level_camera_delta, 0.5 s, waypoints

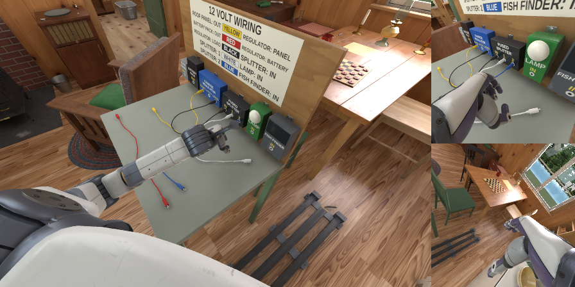R 601 61 69, 0 100 0, 41 0 91, 96, tips 15 -12 123, 21 106 124, 4 106 125, -13 107 122, -28 104 102. L 44 528 433, 49 87 8, 15 0 -99, 15, tips 17 -26 106, 17 -68 107, 6 -44 74, -10 -40 66, -21 -39 60. Base. Head 24 50. Camera 620, 0 77 64, 100 0 0

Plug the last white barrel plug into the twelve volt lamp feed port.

R500500500500500500500 L552546476500520497499t500500500i500501500m500500500r500500500l500500500 B500500500 E500500
